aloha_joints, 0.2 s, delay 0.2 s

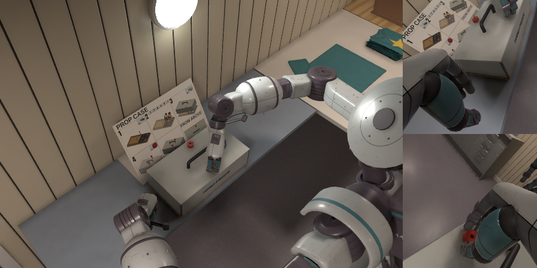R joints 104 23 -83 94 108 -69 -55, 618 134 933, 0 1 -100, -51 86 1, 23, tips 21 35 154, 30 78 155, 6 79 155. L joints 86 92 -65 110 109 -51 -35, 591 493 969, 1 0 -100, -71 70 -1, 34, tips 21 -31 154, 30 -85 155, 6 -86 155. Torso joints 435. Base. Camera -3 802 2230, 46 -44 -77, -68 -73 0
[1.498, 1.608, -1.134, 1.917, 1.905, -0.886, -0.612, 0.29, 0.021, -0.031, 0.154, 0.030, -0.085, 0.155, 0.006, -0.086, 0.155, 1.820, 0.394, -1.443, 1.645, 1.888, -1.212, -0.961, 0.19, 0.021, 0.035, 0.154, 0.030, 0.078, 0.155, 0.006, 0.079, 0.155, 0.435, 0.000, 0.000, 0.000]

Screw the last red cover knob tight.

[1.497, 1.607, -1.135, 1.915, 1.904, -0.886, -0.613, 0.28, 0.021, -0.031, 0.154, 0.030, -0.085, 0.155, 0.006, -0.085, 0.155, 1.863, 0.498, -1.528, 1.861, 1.513, -0.920, -0.179, 0.04, 0.024, 0.060, 0.146, 0.029, 0.064, 0.150, 0.006, 0.073, 0.152, 0.436, 0.000, 0.000, 0.000]
